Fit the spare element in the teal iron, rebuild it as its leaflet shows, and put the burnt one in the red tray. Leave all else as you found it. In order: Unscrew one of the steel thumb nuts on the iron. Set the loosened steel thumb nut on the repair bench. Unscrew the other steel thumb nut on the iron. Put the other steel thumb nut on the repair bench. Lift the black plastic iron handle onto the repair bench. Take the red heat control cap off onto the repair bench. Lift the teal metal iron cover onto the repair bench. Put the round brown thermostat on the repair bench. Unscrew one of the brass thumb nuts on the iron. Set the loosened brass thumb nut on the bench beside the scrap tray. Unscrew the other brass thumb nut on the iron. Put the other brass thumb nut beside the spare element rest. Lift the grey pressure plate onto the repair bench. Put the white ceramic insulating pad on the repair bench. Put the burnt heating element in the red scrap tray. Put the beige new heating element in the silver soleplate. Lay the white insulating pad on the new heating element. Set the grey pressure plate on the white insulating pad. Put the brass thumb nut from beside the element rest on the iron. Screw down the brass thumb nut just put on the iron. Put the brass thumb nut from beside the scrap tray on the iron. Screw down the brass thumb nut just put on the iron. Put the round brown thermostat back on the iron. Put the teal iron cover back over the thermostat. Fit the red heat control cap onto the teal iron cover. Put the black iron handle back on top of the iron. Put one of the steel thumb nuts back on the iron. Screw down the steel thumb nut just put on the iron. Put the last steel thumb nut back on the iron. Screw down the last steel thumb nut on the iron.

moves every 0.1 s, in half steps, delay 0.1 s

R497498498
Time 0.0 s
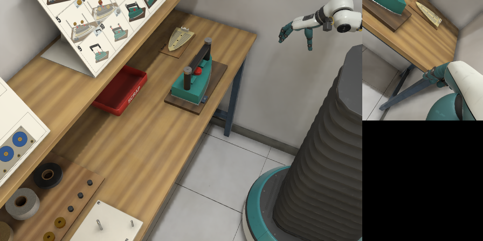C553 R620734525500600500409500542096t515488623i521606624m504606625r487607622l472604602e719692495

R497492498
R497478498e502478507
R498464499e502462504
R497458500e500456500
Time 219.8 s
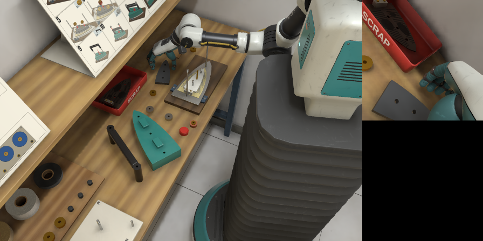C553 R488753509501600500400501509068t515505625i521588626m504588625r488589621l472589609e587698482

R503498500502500501500
R501498498
R501500498
R501516498
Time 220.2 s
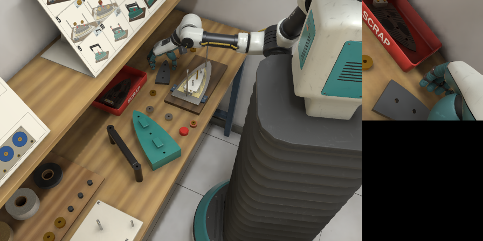C553 R488753509500600500400500509068t515505625i521588626m504588625r488589621l472589609e588698482

R501532498
R501538498
R500530497
R501516498
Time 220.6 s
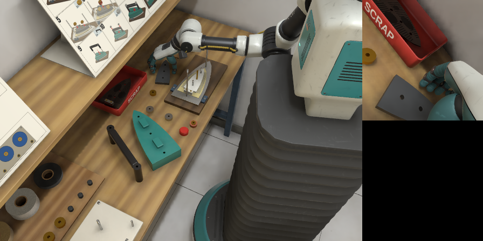C553 R488760509500600500400500509068t515505625i521588626m504588625r488589621l472589609e586698480

R501504498
R501498498
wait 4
R501498498m499501501
hold
hold
Rt500511500i500489500m500488500r500488500l500490500
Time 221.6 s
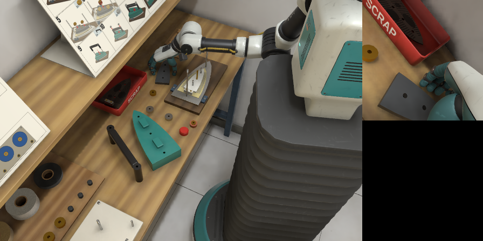C553 R489761509500600500400500509068t515505625i521588626m504588625r488589621l472589609e586699479

hold
Rt500510500i500489500m500488500r500488500l500490499
Rt500510500i500489500m500489500r500490500l500491499
Rt500510500i500500499m500494500r500495500l500495500
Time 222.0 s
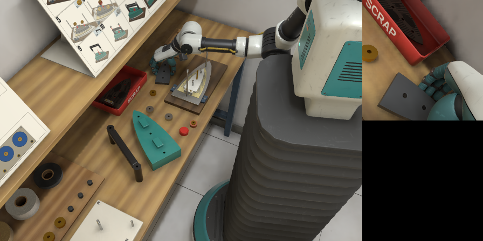C553 R488761509500600500400500509048t515515625i521579626m504577626r488576622l472578609e586698480

Rt500503499i500497499m500499499r500497500
Rt501512497i499493498m500498498
Rt502520495i499487498m500495498r500497499
R502494497t502522495m500494498
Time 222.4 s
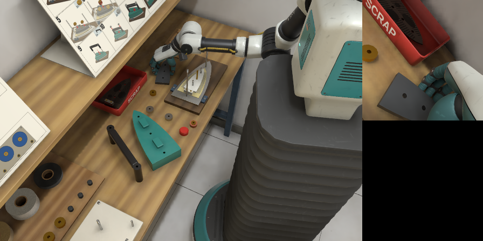C553 R489761509500600500400500509046t515516624i521578625m504576625r488573622l472574609e586698480

R502486497t502523496i500485498m500492499l500498500
R501474498t501522496m501491499l500497500
R498460499
R498462499t500523495m501493498
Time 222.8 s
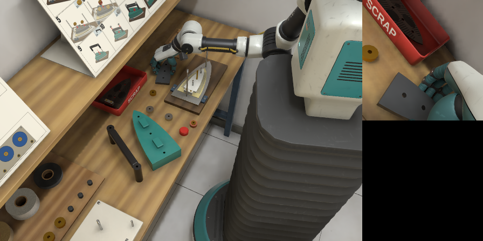C553 R489758509500600500400500509045t516516624i521577625m504575626r487572621l472572609e587698481

R500474497
hold
hold
hold
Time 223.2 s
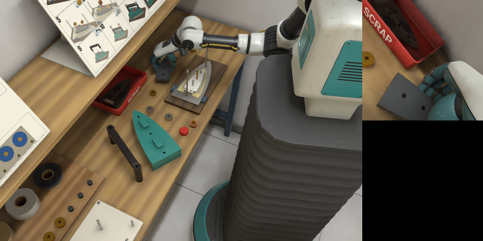C553 R489755509500600500400500509045t515516624i521577625m504575625r487572621l472571609e588698481

R521478489497506500500
R543462477496512502500
R565448467497520500500
R575440461499522502500
